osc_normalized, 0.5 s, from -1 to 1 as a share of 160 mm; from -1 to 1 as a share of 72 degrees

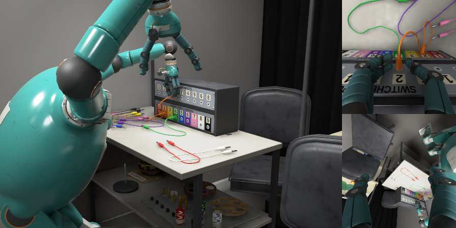R 280 -402 392, 25 25 -94, -83 55 -7, 126, tips 0 -75 146, 12 74 147, -12 74 147. L 558 426 163, 4 2 -100, -28 96 1, 27, tips 0 22 146, 12 -21 146, -12 -21 147. Base. Camera -17 -1315 490, 30 92 -23, 95 -31 0

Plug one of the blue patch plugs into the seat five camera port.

[0.000, 0.000, 0.000, 0.000, 0.000, 0.000, -1.00, 0.000, 0.000, 0.000, 0.000, 0.000, 0.000, 0.000, 0.000, 0.000, -0.442, 0.035, 0.108, 0.002, -0.002, -0.251, 0.57, 0.000, 0.000, 0.000, 0.000, 0.000, 0.000, 0.000, 0.000, 0.000, 0.000, 0.000, 0.000]
